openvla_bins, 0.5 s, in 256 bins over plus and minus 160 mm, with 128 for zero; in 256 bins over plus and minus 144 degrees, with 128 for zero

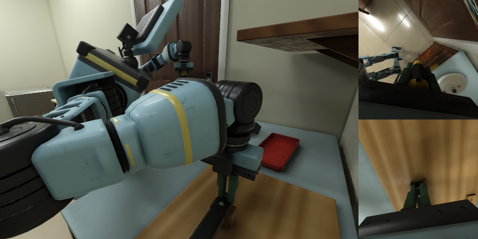R 105 163 355, 3 95 33, 79 18 -59, 10. L 31 -230 1011, 2 95 32, 100 1 -9, 33. Base. Camera 349, -3 -94 -33

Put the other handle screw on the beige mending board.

128 122 126 128 128 128 46 128 128 128 128 128 128 0 128 128 128
